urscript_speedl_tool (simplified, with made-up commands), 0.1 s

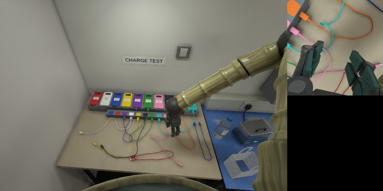R 181 762 468, 12 99 3, 29 -1 -96, 60. Base. Camera 1675, 0 70 71, 100 0 0

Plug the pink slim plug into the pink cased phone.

speedl(in_tool([-0.041, 0.097, 0.015, 0.23, 0.01, -1.78]), a=5)
rq_move(119)
set_base([0.000, 0.000, 0.00])
